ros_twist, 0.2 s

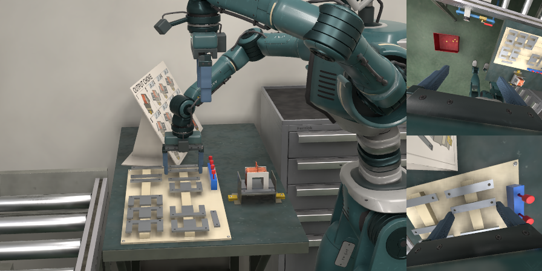R 459 -387 25, 0 -7 -100, -100 0 0, 96. L 430 234 442, 0 0 -100, 0 -100 0, 110. Base. Camera 515 1585 788, -6 -95 -31, -100 6 -1

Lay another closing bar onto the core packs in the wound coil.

right_twist: {linear: {x: 0.000, y: 0.000, z: 0.000}, angular: {x: 0.00, y: 0.00, z: 0.00}}
right_gripper: {position: 0.086}
left_twist: {linear: {x: 0.000, y: 0.000, z: 0.000}, angular: {x: 0.00, y: 0.00, z: 0.00}}
left_gripper: {position: 0.110}
cmd_vel: {linear: {x: 0.000, y: 0.000}, angular: {z: 0.00}}
